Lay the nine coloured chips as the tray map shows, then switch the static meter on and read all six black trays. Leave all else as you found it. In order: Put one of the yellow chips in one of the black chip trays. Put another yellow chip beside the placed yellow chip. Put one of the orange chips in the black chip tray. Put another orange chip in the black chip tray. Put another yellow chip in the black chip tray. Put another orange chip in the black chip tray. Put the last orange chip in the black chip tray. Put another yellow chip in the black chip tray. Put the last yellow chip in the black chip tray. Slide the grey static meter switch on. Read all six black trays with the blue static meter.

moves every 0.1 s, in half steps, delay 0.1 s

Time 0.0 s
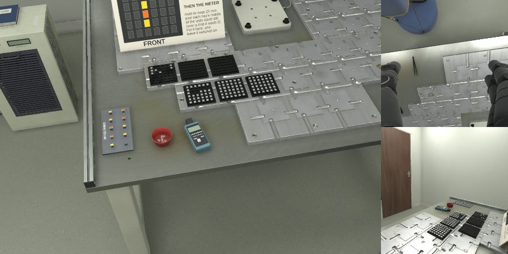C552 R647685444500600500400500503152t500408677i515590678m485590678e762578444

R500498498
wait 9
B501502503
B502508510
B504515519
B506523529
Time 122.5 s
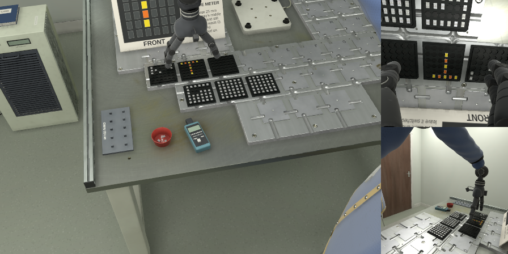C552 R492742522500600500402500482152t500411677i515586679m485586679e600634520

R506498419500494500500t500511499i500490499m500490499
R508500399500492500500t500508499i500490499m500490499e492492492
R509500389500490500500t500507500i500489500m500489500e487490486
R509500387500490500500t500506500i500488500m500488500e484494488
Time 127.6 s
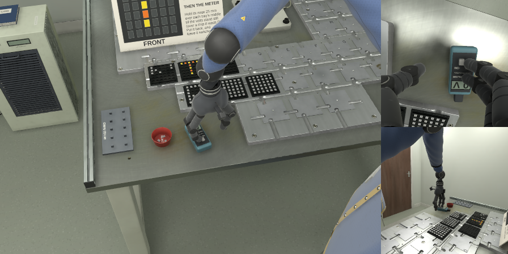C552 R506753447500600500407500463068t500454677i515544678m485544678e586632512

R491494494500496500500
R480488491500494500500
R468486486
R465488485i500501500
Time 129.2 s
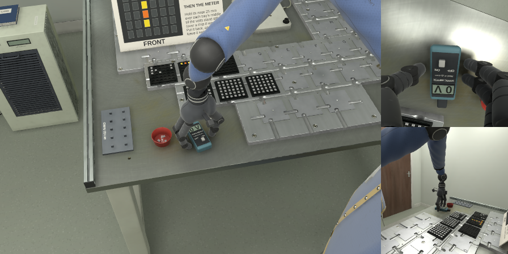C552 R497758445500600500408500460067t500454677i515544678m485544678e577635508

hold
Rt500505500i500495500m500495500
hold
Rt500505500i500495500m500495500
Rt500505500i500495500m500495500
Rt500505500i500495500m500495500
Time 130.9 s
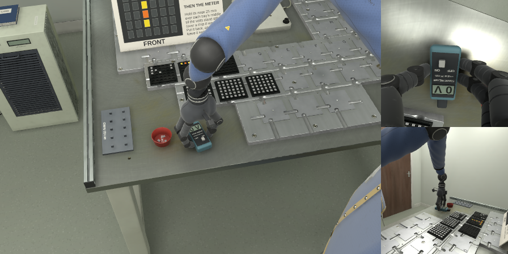C552 R497757445500600500408500460046t500465676i515534678m485534678e578634508

R500472500
R500468502
R491466518
R480464540e516486500
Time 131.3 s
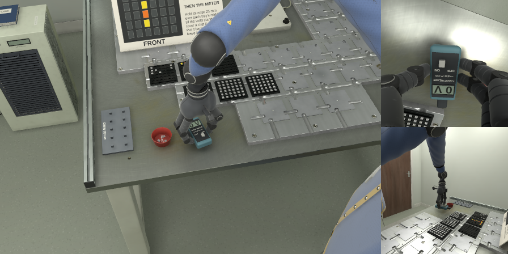C552 R496752445500600500408500460046t500465676i515534678m485534678e580631508

R470472565e516490504
R463484582e512502509
R462494589e507510512
R461498591e502512509
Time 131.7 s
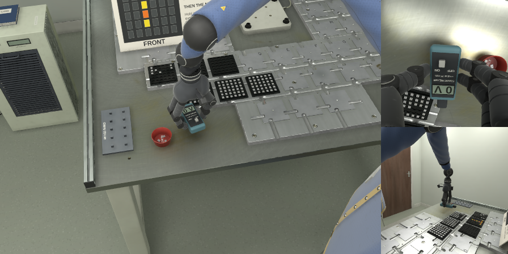C552 R490747460500600499408500460046t500465676i515534678m485534678e583631509

R459496593e499510506
R461496591e493512502
R461496591e489512501
R461498591502500500500e484514500
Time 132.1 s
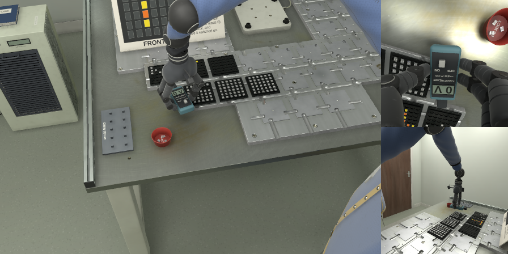C552 R481747480500600499408500460046t500465676i515534678m485534678e583632510

R461498583e482514498
R468500570e481514495
R475498552e483512496
R484500533e486510497
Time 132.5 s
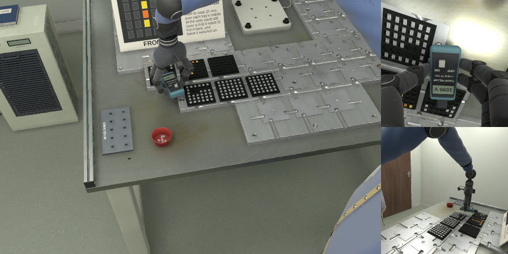C552 R474748498501600498408500460046t500465676i515534678m485534678e579635509

R491500518
hold
hold
hold
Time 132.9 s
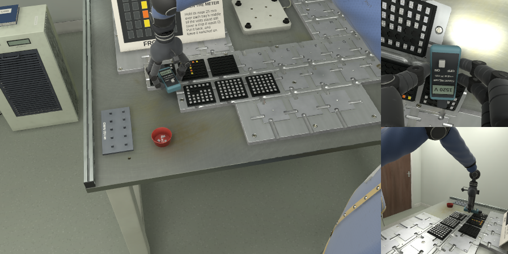C552 R472748502500600499408500460046t500465676i515534678m485534678e579635509

hold
hold
hold
hold
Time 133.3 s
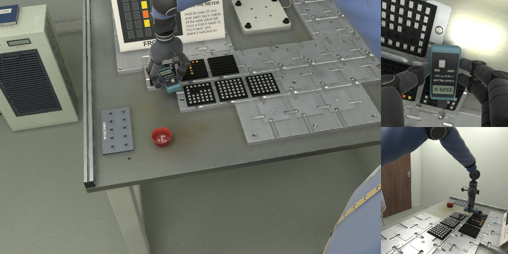C552 R472748501500600499408500460046t500465676i515534678m485534678e579635509

hold
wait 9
R522496501
R548498506
R578496511
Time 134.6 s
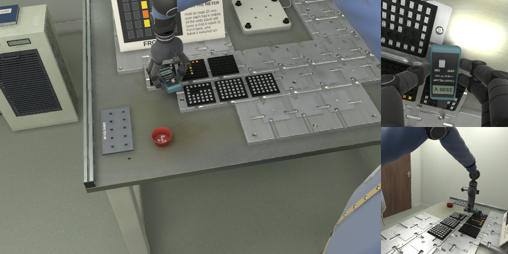C552 R475749502500600500408500460046t500465676i515534678m485534678e583635512

R596496513500500502500e584496545
R594496513e583496541
R580496509
R554496505
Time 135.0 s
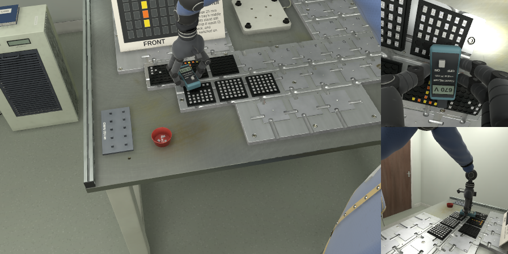C552 R495749505499600499408499460046t500465676i515534678m485534678e601633521

R536498503
R518498500
hold
hold
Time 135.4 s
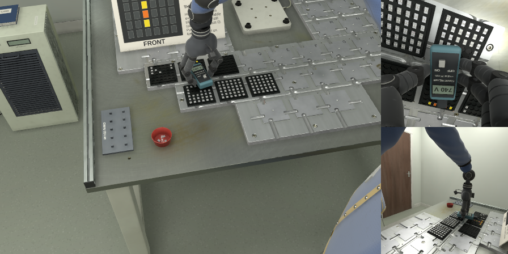C552 R500749506499600499408499460046t500465676i515534678m485534678e605634523

hold
hold
hold
hold
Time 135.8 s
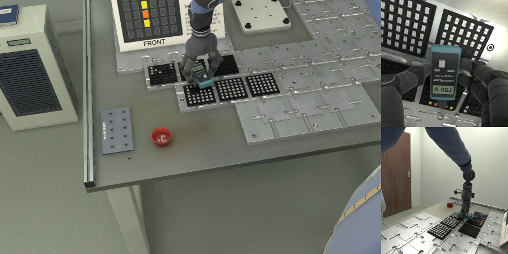C552 R500749506499600499408499460046t500465676i515534678m485534678e605633522

hold
hold
hold
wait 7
R522496501
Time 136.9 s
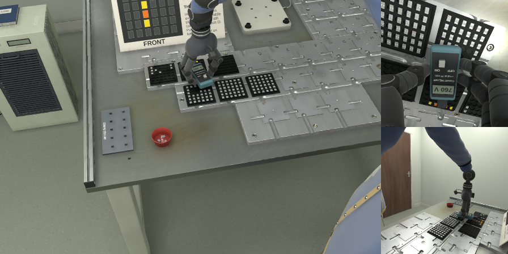C552 R500749506499600499408499460046t500465676i515534678m485534678e605633522

R548496506
R580494511e572502524
R596494513e586502525
R594494511e586506525
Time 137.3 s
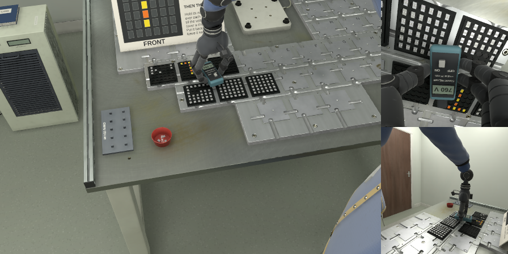C552 R517749509499600499408499460046t500465676i515534678m485534678e620633527

R578496509e573508520
R556498508
R536496505
R518496500
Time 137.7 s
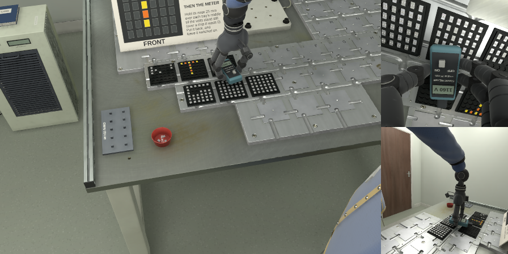C552 R528749511499600499408499460046t500465676i515534678m485534678e632634530

hold
hold
hold
hold
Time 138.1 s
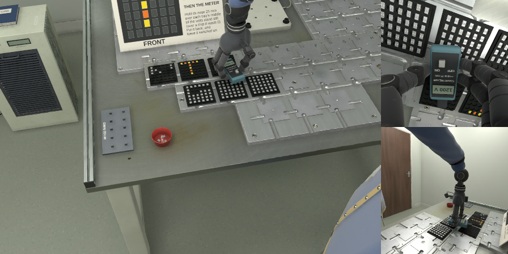C552 R528749511499600499408499460046t500465676i515534678m485534678e633635530

hold
hold
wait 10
R519496482
R542496463
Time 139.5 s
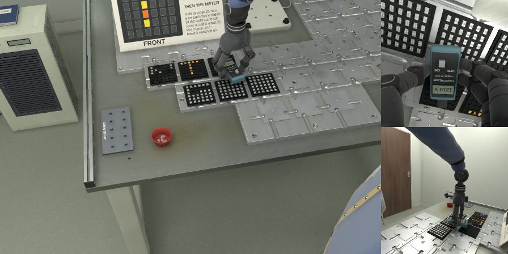C552 R529749510500600499408499460046t500465676i515534678m485534678e634635530

R567494446e551504509
R582494434e562504507
R588496427e564506508
R588498427e560510507
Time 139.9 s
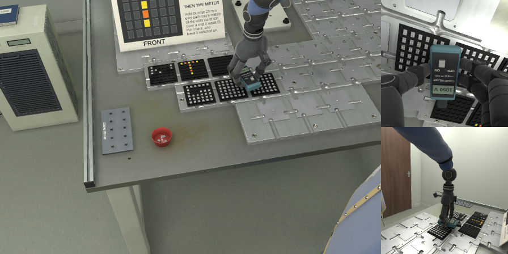C552 R545749498499600500408499460046t500465676i515534678m485534678e646635532

R580496433e554508505
R570496441e547508503
R550496457e533508502
R531498473e522506503
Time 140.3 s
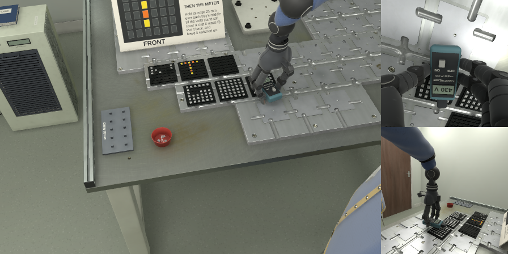C552 R560749486498600500408499460046t500465676i515534678m485534678e655636532

R516498485
R506496493
hold
hold
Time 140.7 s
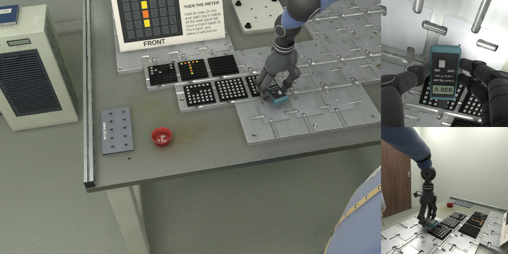C552 R562749484499600499408499460046t500465676i515534678m485534678e656636532

hold
hold
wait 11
R477498492
R451498490
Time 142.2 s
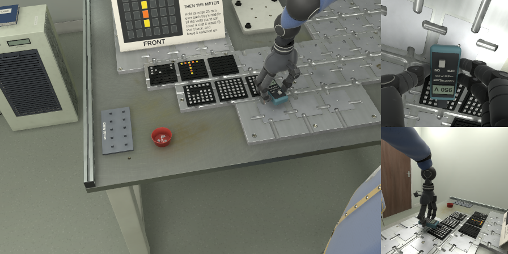C552 R560749484499600499408499460046t500465676i515534678m485534678e654635532

R423498485
R406496481e409482486
R408496481e414482483
R421496485
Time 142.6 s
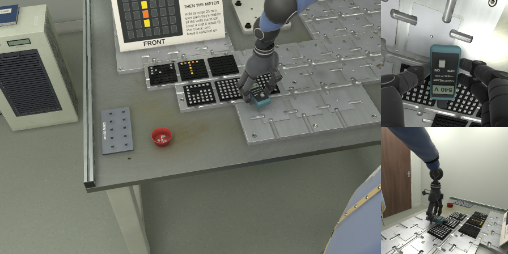C552 R542749481500600499408500460046t500465676i515534678m485534678e635631529

R445496489
R465496491
R485496494
hold
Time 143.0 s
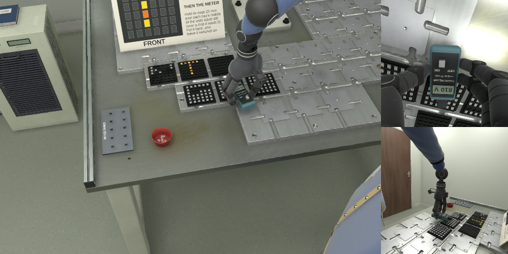C552 R534749480500600499408500460046t500465676i515534678m485534678e627630527

R500496498
hold
hold
hold
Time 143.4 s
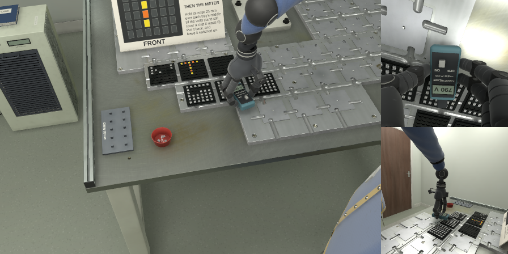C552 R534749480499600499408499460046t500465676i515534678m485534678e627630527

hold
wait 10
R477496492
R451496488
R421498485e427494478
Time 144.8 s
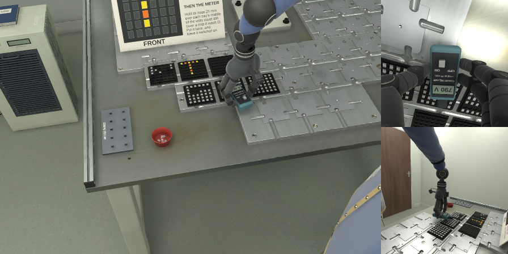C552 R529748479499600499408499460046t500465676i515534678m485534678e622630526

R405498483e416492471
R408496481
R424496483
R445496489
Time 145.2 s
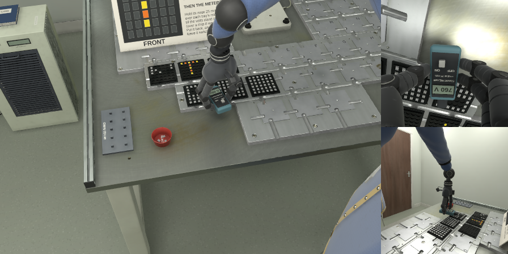C552 R510749476500600499408500460046t500465676i515534678m485534678e605628519

R465496491
R483496494
hold
hold
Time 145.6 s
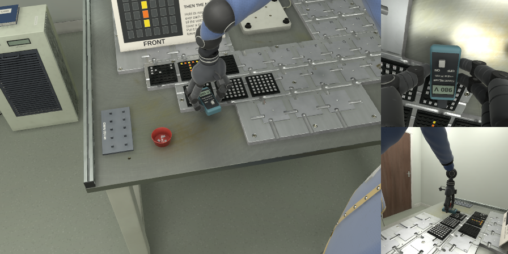C552 R505749475500600499408499460046t500465676i515534678m485534678e601629518

hold
hold
hold
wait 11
R494496476
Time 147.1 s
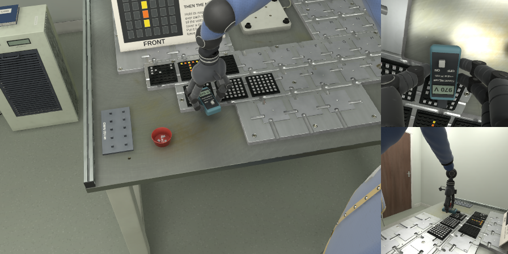C552 R505749475499600499408499460046t500465676i515534678m485534678e601629518

R486496449e467496482
R476496420e447494471
R473498401e437494464
R472506394e431502462
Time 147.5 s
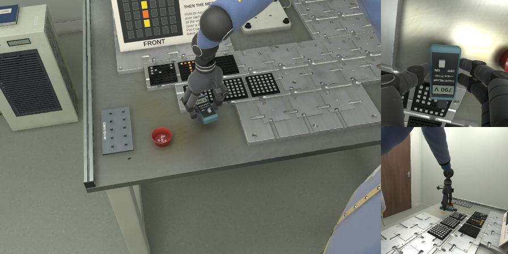C552 R500749457500600500408500460046t500465676i515534678m485534678e591627512

R472514403e432510465
R480526429e446518476
R491536461
R498532485
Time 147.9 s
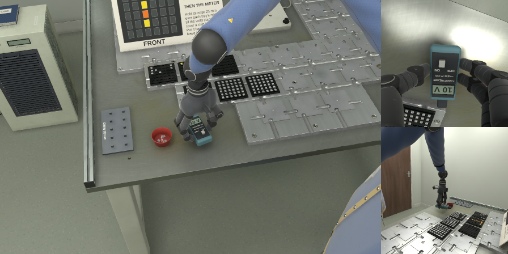C552 R497754445500600500408500460046t500465676i515534678m485534678e579629506

R501520496
R500512498
R501508496
hold
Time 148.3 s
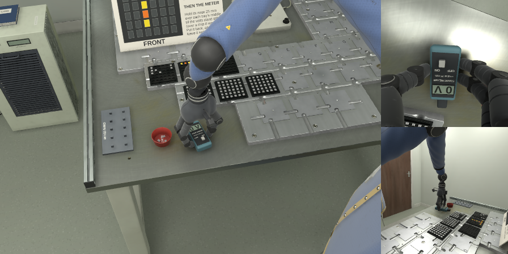C552 R497758445499600499408499460046t500465676i515534678m485534678e578632507

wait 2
R500498498t500515496i500488497m500488497
Rt500505499i500496499m500496499
Rt500499500i500501500m500501500
Rt500498500i500502500m500502500
Rt500497500i500503500m500503500
Rt500496500i500504500m500504500
Rt500492500i500508500m500508500
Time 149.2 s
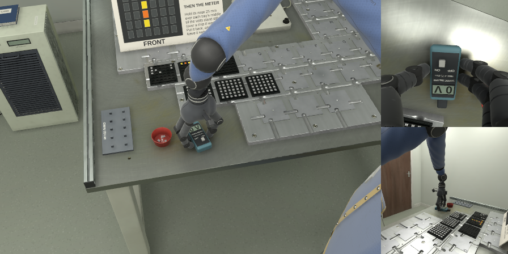C552 R497759445499600499408499460053t500461676i515537678m485537678e578632507

hold
hold
hold
R500494498
